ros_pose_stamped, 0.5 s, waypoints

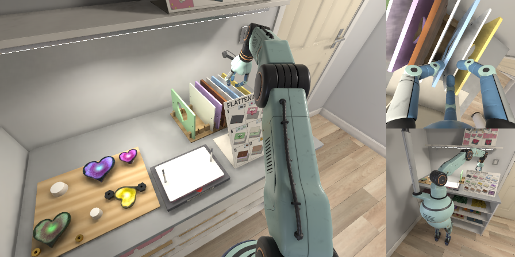R 649 -354 1077, 31 2 -95, 4 -100 -1, 28, tips 0 -22 146, 20 11 146, -19 11 146. Base. Head -27 46. Camera 42 174 1561, 62 -31 -72, -45 -89 0
pose: {position: {x: 0.6486, y: -0.3541, z: 1.0775}, orientation: {x: -0.987, y: -0.018, z: -0.157, w: 0.006}}
gripper: {position: 0.0281}
thumb: {thumb_x: 0.0000, thumb_y: -0.0219, thumb_z: 0.1464}
index: {index_x: 0.0196, index_y: 0.0108, index_z: 0.1461}
middle: {middle_x: -0.0191, middle_y: 0.0108, middle_z: 0.1464}
base: {forward: 0.0000, left: 0.0000, turn_left: 0.000}
head: {pan: -0.469, tilt: 0.806}

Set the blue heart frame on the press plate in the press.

pose: {position: {x: 0.6675, y: -0.3503, z: 1.0259}, orientation: {x: -0.987, y: -0.028, z: -0.161, w: 0.003}}
gripper: {position: 0.0282}
thumb: {thumb_x: 0.0000, thumb_y: -0.0220, thumb_z: 0.1466}
index: {index_x: 0.0196, index_y: 0.0108, index_z: 0.1460}
middle: {middle_x: -0.0190, middle_y: 0.0108, middle_z: 0.1465}
head: {pan: -0.469, tilt: 0.808}
